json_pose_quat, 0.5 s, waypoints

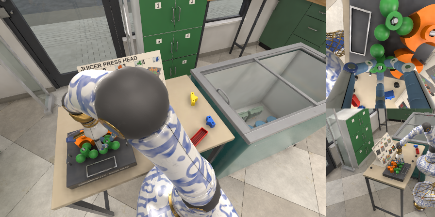R 372 247 108, -2 -6 -100, 97 -26 -1, 20, tips 0 -19 146, 15 8 146, -16 8 146. Base. Head -21 51. Camera 11 124 692, 59 -22 -78, -35 -94 0
{"arm": {"position": [0.372, 0.247, 0.108], "rotation": [0.015, 0.793, 0.608, -0.027], "gripper": 0.020, "thumb": [0.000, -0.019, 0.146], "index": [0.015, 0.008, 0.146], "middle": [-0.016, 0.008, 0.146]}, "base": [0.000, 0.000, 0.000], "head": [-0.359, 0.890]}

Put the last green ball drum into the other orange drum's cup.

{"arm": {"position": [0.372, 0.247, 0.098], "rotation": [0.015, 0.793, 0.608, -0.026], "gripper": 0.007, "thumb": [0.000, -0.018, 0.146], "index": [0.014, 0.008, 0.145], "middle": [-0.015, 0.008, 0.146]}}
